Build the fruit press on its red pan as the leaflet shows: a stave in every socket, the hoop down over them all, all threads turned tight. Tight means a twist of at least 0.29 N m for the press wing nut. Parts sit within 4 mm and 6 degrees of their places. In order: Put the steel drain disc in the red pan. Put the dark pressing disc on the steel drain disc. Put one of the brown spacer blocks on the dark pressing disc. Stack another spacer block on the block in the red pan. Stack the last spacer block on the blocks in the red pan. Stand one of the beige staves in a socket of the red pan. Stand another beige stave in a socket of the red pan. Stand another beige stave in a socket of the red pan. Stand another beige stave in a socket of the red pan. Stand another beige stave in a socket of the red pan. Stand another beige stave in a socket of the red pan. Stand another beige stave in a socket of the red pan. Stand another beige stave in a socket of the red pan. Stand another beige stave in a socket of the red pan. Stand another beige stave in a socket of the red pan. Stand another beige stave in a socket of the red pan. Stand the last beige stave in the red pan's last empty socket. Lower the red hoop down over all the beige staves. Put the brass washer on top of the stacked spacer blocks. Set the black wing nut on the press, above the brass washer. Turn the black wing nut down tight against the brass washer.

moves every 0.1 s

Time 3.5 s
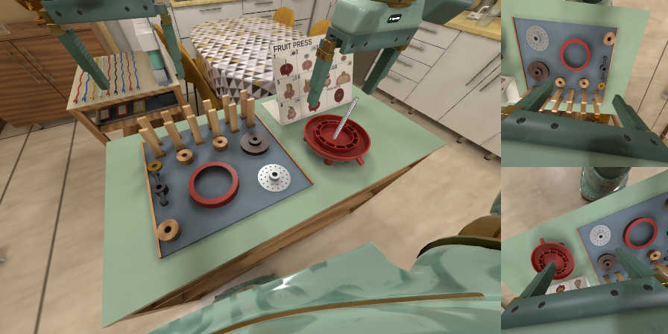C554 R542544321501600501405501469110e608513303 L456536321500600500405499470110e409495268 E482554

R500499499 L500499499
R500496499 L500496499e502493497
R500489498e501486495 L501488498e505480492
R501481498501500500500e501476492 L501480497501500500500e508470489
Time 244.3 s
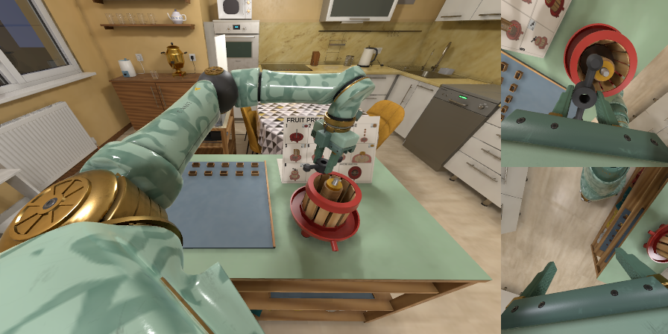C540 R604549226501600499436501577110e607515156 L555581344500600500536500407040e482527347 E550540

L498498499
hold
hold
hold
L505499497
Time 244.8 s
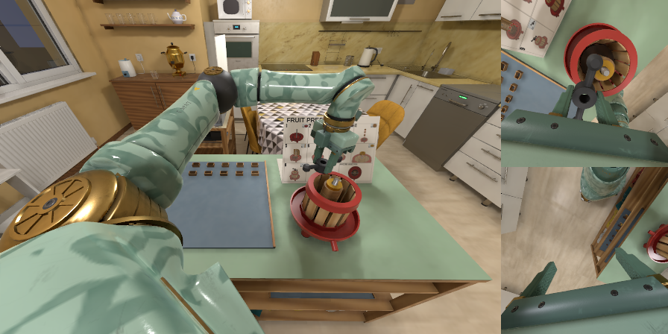C540 R604549226501600499436501577110e607515156 L555581344500600500536500407040e482527347 E550540

L512500494
L521502491
L526504489
L521506490
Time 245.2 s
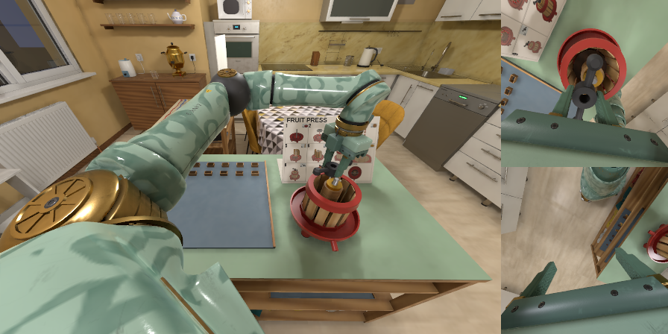C540 R604549226501600499436501577110e607515156 L563583341500600499536500407040e490528344 E550540

L512507494
L504507497
L500506499
hold
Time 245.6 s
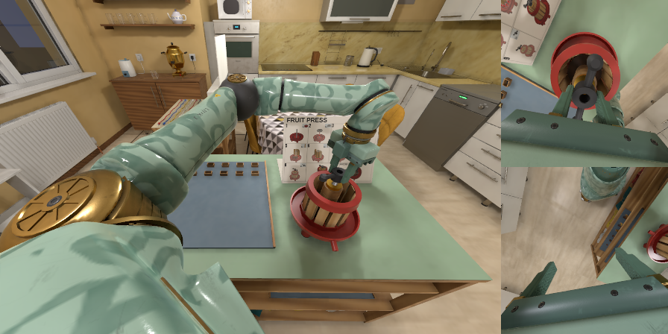C540 R604549226501600499436501577110e607515156 L567586339500600500536500407040e494530343 E550540

L499500500
hold
hold
L499499500500522500500
L498499500501544500500
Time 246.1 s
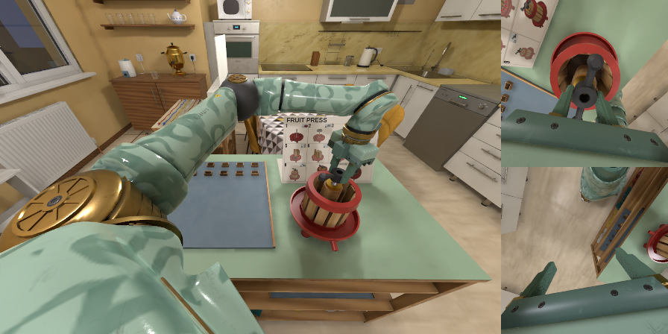C540 R604549226501600499436501577110e607515156 L566587339500600500523500403040e494529343 E550540

L498499500501551500500
L498499500501551500500
L498499500501551500500
L498499500501551500500
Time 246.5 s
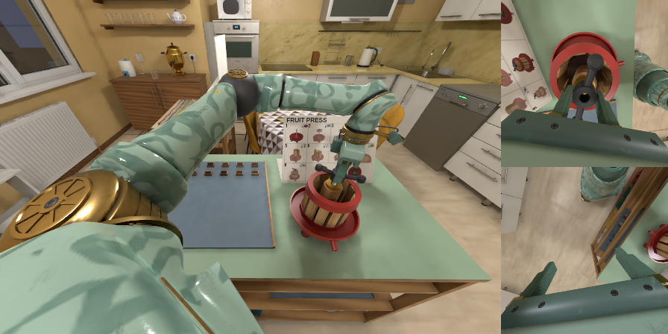C540 R604549226501600499436501577110e607515156 L566587339500600500448500414040e493527342 E550540

L498499500501551500500
L498498499501548500500
L498497499501530500500
L498496499501510500500
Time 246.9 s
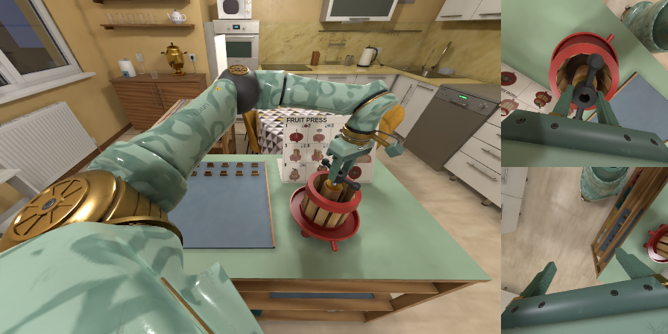C540 R604549226501600499436501577110e607515156 L566587339500600500407500462040e494525342 E550540

L498495499
hold
hold
L498496499501500500516
hold
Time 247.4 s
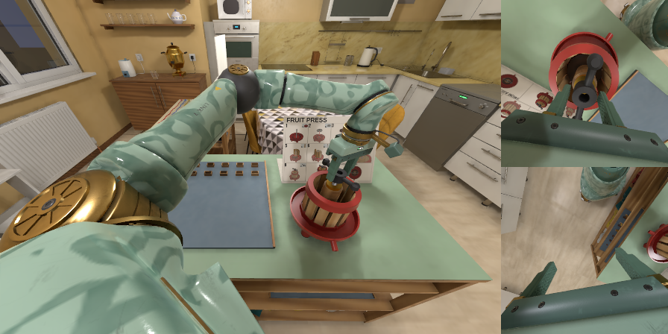C540 R604549226501600499436501577110e607515156 L566586339500600500407500464056e494525342 E550540

hold
L499500500500500500500
L500497500
L500490500
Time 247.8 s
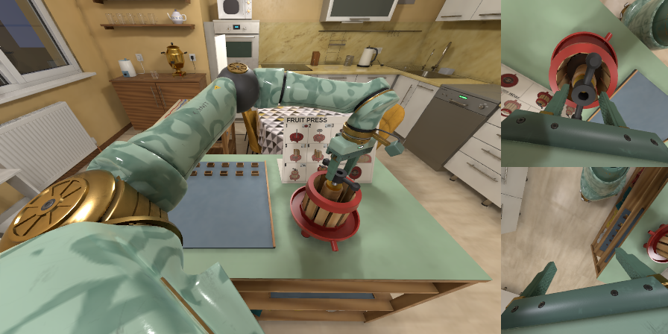C540 R604549226501600499436501577110e607515156 L566585339500600500407500464056e493524342 E550540

L508484499
L522482499
L531491497500500500460
L533507494500500500460
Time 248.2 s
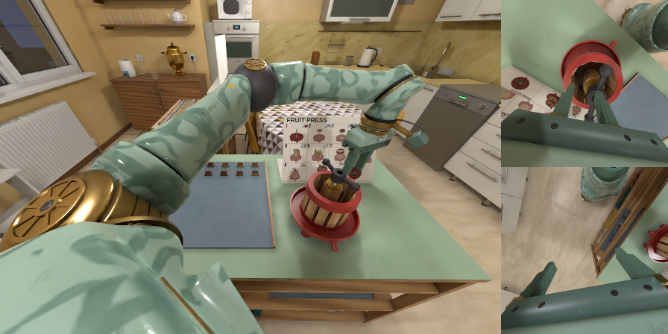C540 R604549226501600499436501577110e607515156 L576580339500600500407500464023e502522337 E550540

L523517492501500500462
L509518493
L500512496500500499500
L498505498
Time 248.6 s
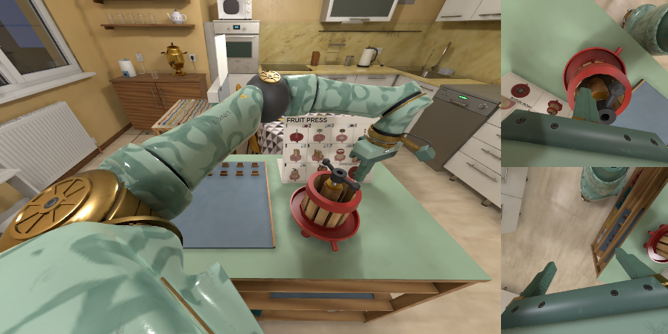C540 R604549226501600499436501577110e608515156 L580587336500600500407500464000e508526333 E550540

hold
hold
hold
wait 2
L494500489
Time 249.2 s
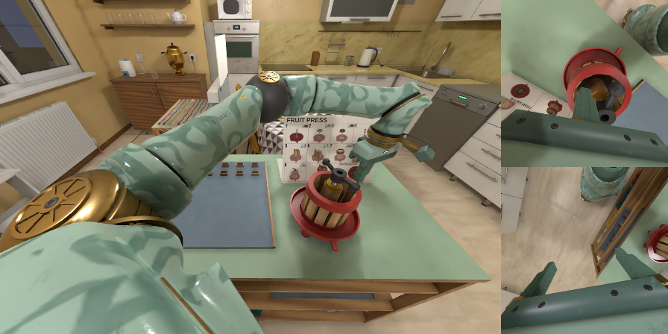C540 R604549226501600499436501577110e607515156 L580587335500600500407500464000e508527333 E550540

L487500478
L474499474
L462499476
L455500489
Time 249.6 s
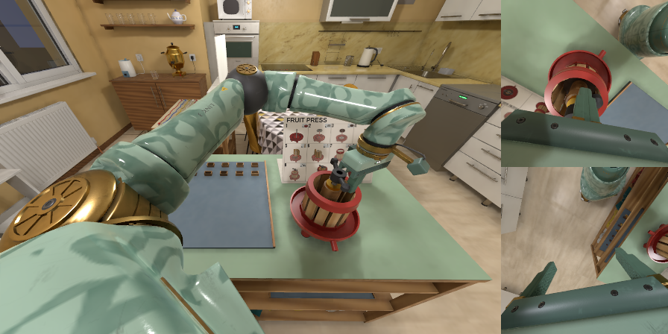C540 R604549226501600499436501577110e607515156 L567587326501600501407501464000e498525339 E550540

L453500506
L459500522
L469499536
L486500545
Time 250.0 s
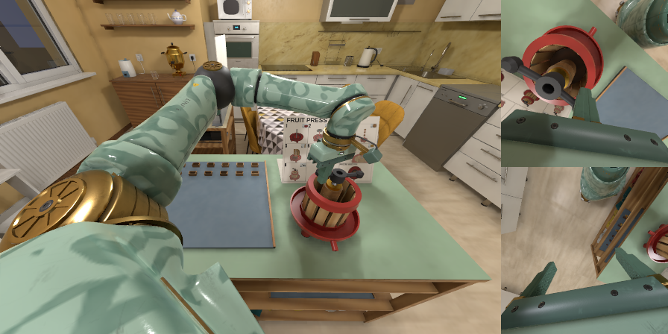C540 R604549226501600500436501577110e608516156 L552587338501600500407501464000e481524347 E550540

L503501547
L521500541
L535500532
L544500515
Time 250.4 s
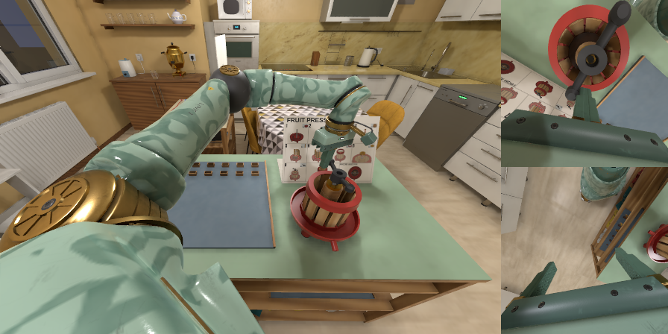C540 R604549226501600499436501577110e608515156 L563588354500600499407499464000e489526344 E550540

L548500499
L544500481
L535500466
L519500456
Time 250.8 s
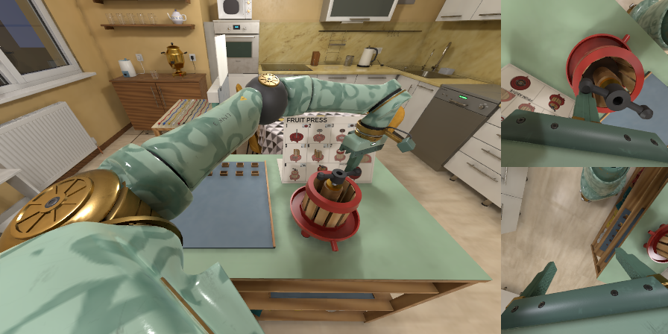C540 R604549226501600499436501577110e607515156 L580588343500600500407499464000e507528334 E550540

L503499452
L485499456
L471500462
L459500477
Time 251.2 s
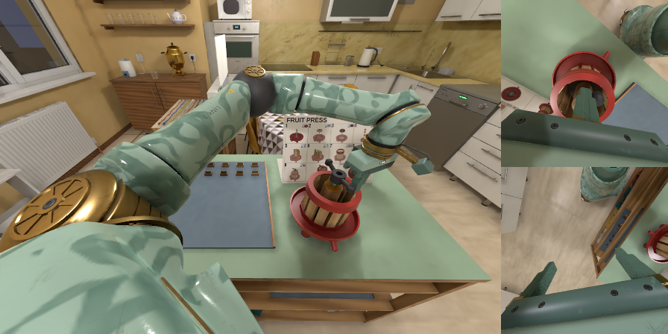C540 R604549226501600499436501577110e607515156 L571588326501600501407501464000e501525338 E550540

L452500494
L453500513
L460500526
L474500539
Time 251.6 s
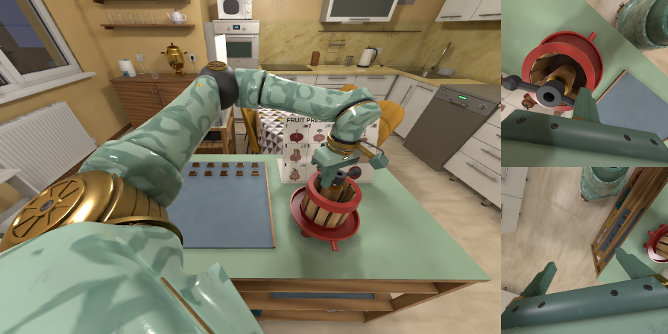C540 R604549226501600500436501577110e608516156 L553588334501600500407501464000e483524346 E550540

L490500546
L509500546
L525500540
L538500527
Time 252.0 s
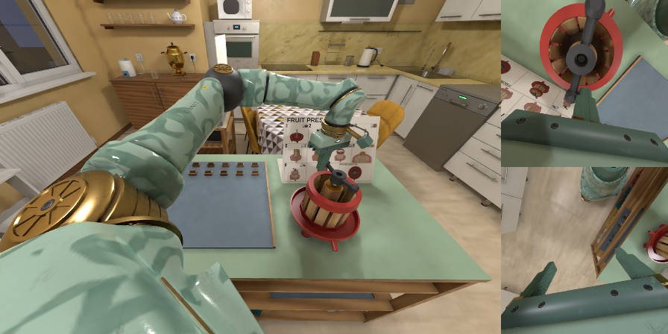C540 R604549226501600499436501577110e608515156 L560589352500600499407500464000e486525345 E550540

L546500511
L547500493
L542500477
L530500463
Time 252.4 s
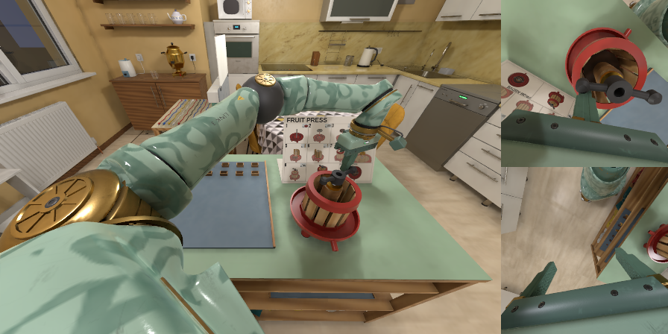C540 R604549226501600499436501577110e607515156 L578589347500600499407499464000e506528335 E550540

L516500454
L497500453
L480500456
L466500467
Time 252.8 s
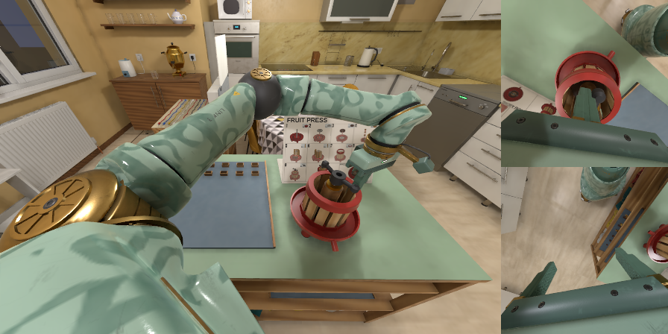C540 R604549226501600499436501577110e607515156 L574589328500600501407501464000e504526336 E550540

L456500482e463499522
L452500500
L454500516
L465500531
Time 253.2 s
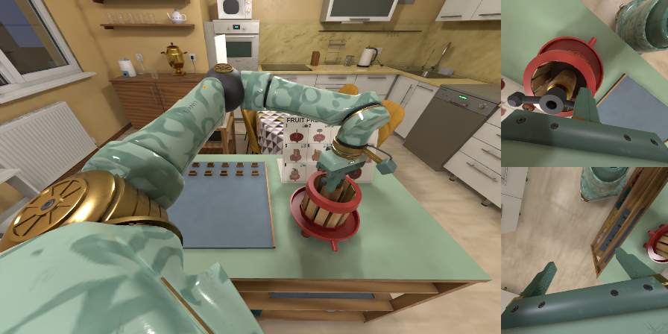C540 R604549226501600500436501577110e608515156 L555589331501600500407501464000e486525345 E550540

L478500542
L496501547
L513500546
L529500536
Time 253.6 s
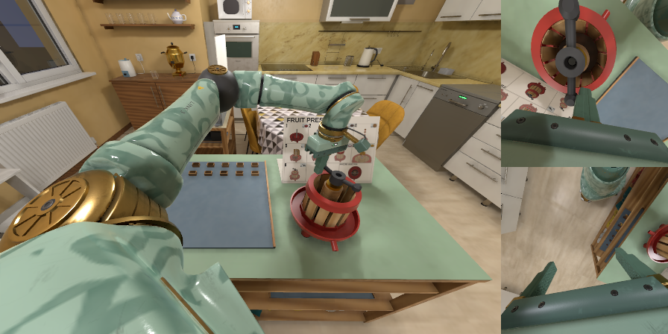C540 R604549226501600499436501577110e608515156 L557590350500600499407500464000e483526346 E550540

L541500523
L547500505
L546500490
L535500481
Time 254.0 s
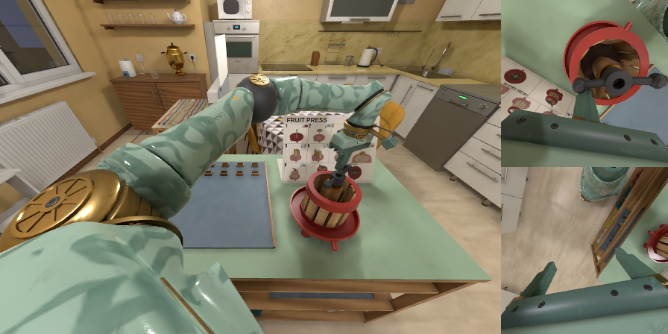C540 R604549226501600499436501577110e607515156 L575590351499600499407499464000e503529337 E550540

L522500478
L510499485
L503499494
hold
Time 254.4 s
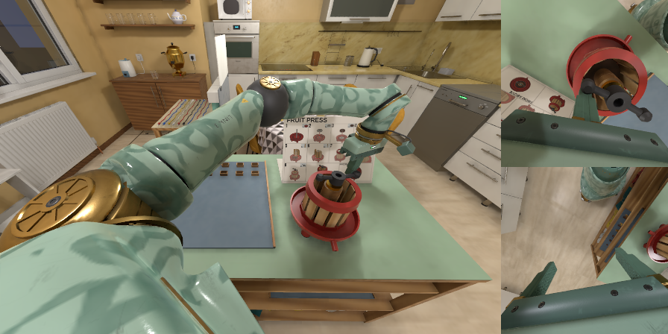C540 R604549226501600499436501577110e607515156 L579590346500600500407500464000e508529334 E550540

hold
L502499488
L503500475
L497500463
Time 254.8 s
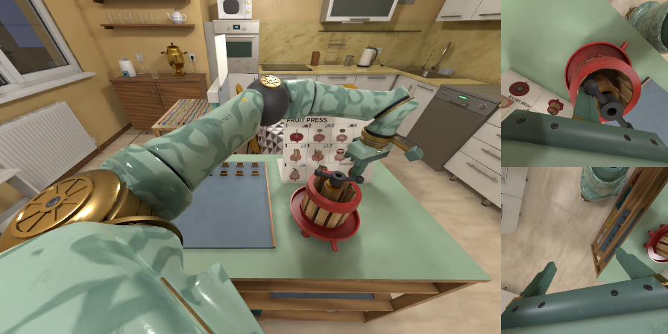C540 R604549226501600499436501577110e607515156 L580590338500600500407500464000e508528334 E550540

L487500457
L473499463
L461500474
L453500493
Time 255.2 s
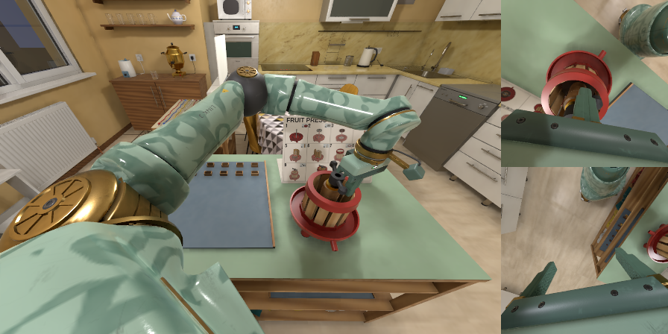C540 R604549226501600500436501577110e607515156 L567590326501600501407501464000e498526340 E550540

L452500510
L460500525
L472500538
L489501545
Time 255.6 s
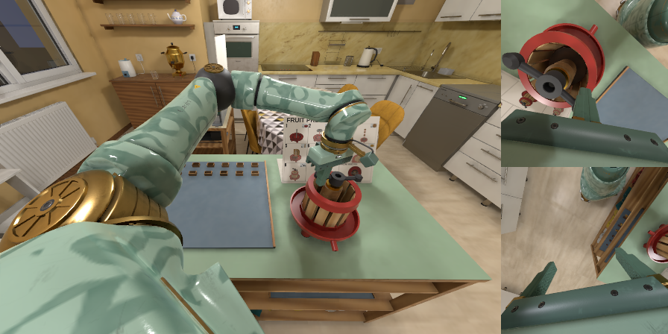C540 R604549226501600500436501577110e607515156 L553590338501600500407501464000e481525347 E550540

L505501547
L521500541
L535500530
L546500513
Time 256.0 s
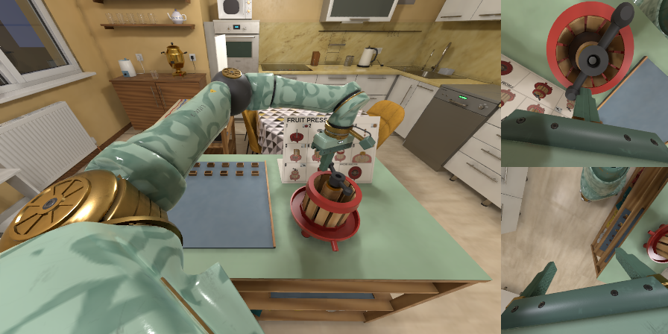C540 R604549226501600499436501577110e608515156 L564591354500600499407499464000e490527344 E550540

L549500497
L543499480
L533500466
L517500456
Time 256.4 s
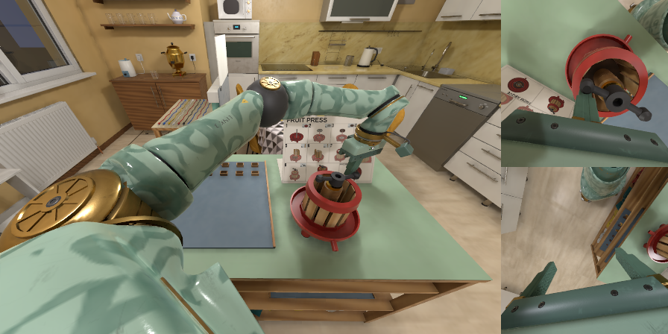C540 R604549226501600499436501577110e607515156 L580591343500600500407499464000e508529334 E550540

L501500452
L483500457
L470500464
L458500479
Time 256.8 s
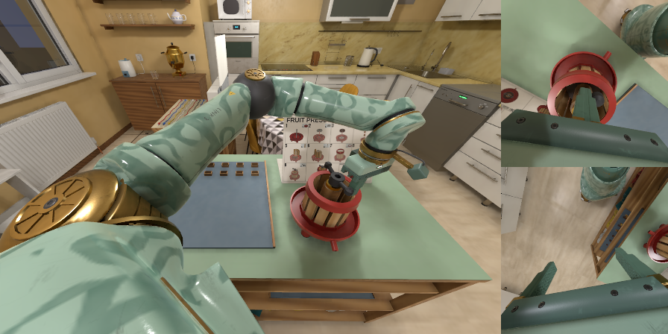C540 R604549226501600499436501577110e607515156 L571591326501600501407501464000e501526338 E550540

L452499495
L454500513
L461500527
L475500540
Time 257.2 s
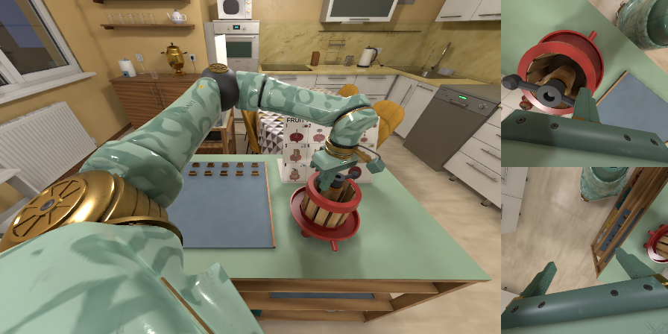C540 R604549226501600500436501577110e608515156 L553591334501600500407501464000e484525346 E550540

L491501546
L510501545
L525500540
L538500526
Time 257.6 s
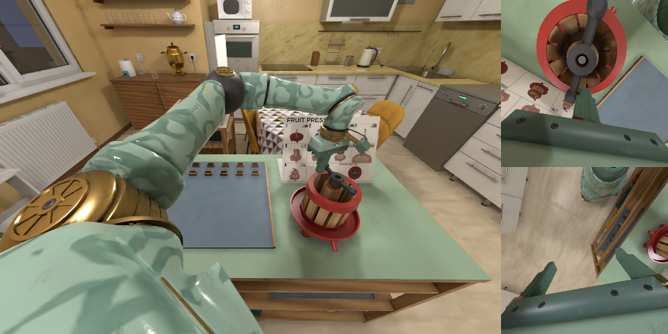C540 R604549226501600499436501577110e608515156 L560592352500600499407500464000e486527345 E550540

L545500512
L540500498
L529500489
L518499488
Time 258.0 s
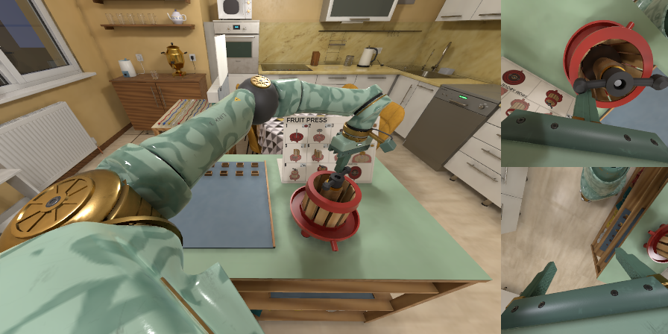C540 R604549226501600499436501577110e607515156 L575592351500600499407499464000e503529337 E550540

L512499490
L509500491
L507500491
L506500490
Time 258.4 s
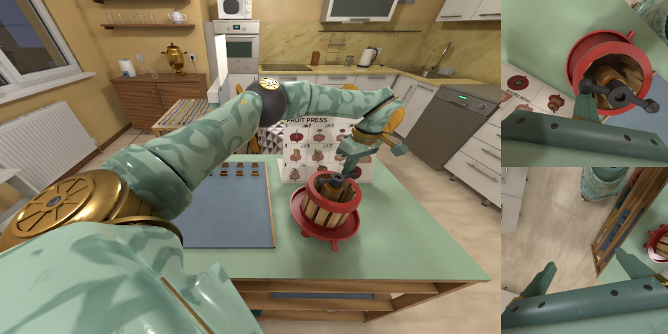C540 R604549226501600499436501577110e607515156 L579592347500600500407500464000e507530334 E550540

L505499489
L504499492
hold
hold
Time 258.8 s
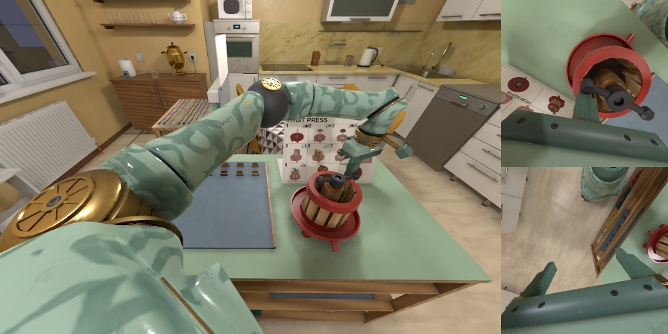C540 R604549226501600499436501577110e608515156 L580592346500600500407500464000e508529333 E550540

L499499500
L497496503
L496484504
L496471502500500500540
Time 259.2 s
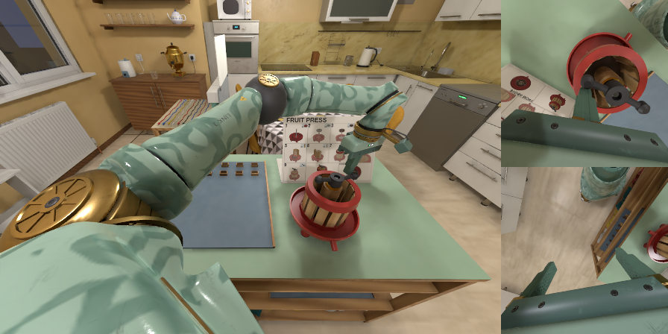C540 R604549226501600499436501577110e607515156 L578587347500600500407500464000e507528334 E550540

L498462491500500500540
L500460481500500500540
L500464477500500500529
L499471477
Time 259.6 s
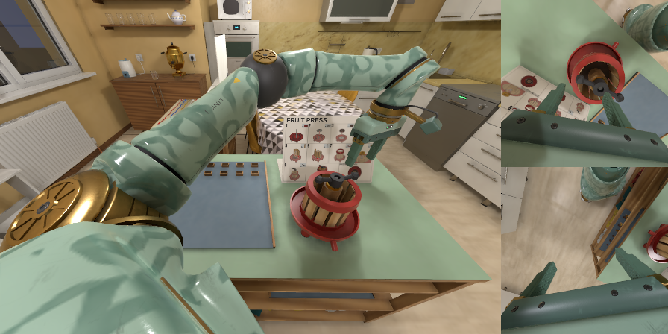C540 R604549226501600499436501577110e607515156 L578572339500600500407500464069e506518333 E550540

L499480483
L500487490
L500494495
hold
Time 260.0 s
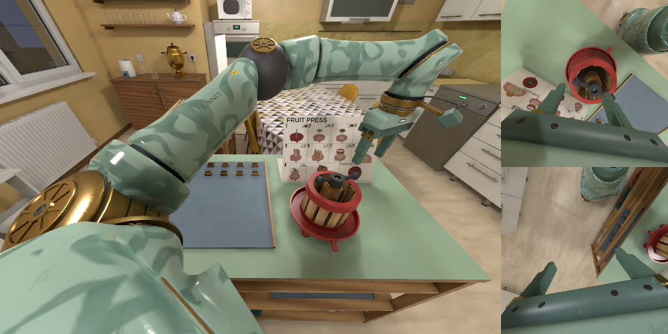C540 R604549226501600499436501577110e607515156 L578567335500600500407500464069e505514331 E550540

hold
hold
hold
hold
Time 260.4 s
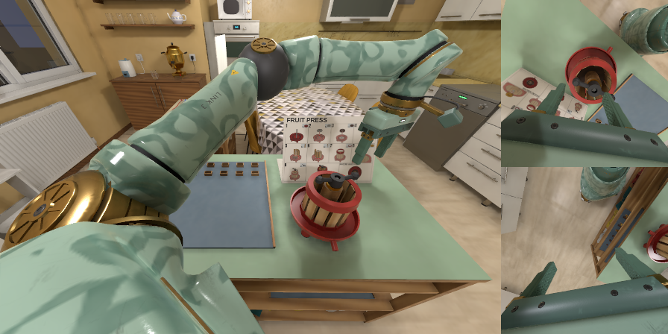C540 R604549226501600499436501577110e607515156 L578567336500600500407500464069e505514331 E550540

hold
hold
hold
hold
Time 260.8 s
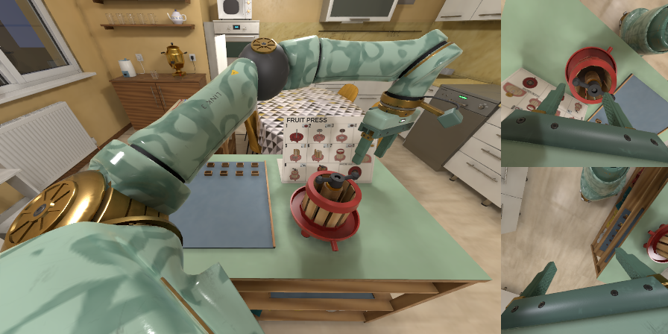C540 R604549226501600499436501577110e607515156 L578567336500600500407500464069e505514331 E550540

done
